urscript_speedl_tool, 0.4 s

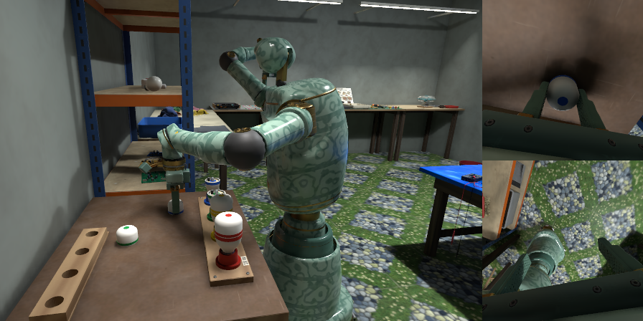R 164 75 1679, 0 100 -1, 65 1 76, 110. L -195 387 856, 0 100 0, -23 0 97, 45. Base. Camera 411, 0 27 96, 100 -2 0

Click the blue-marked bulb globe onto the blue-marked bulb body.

speedl(in_tool([0.000, 0.000, 0.000, 0.00, 0.00, 0.00]), a=5) # right
rq_move(0) # right
speedl(in_tool([-0.044, 0.011, -0.130, 0.00, 0.00, 0.00]), a=5) # left
rq_move(168) # left
set_base([0.000, 0.000, 0.000])
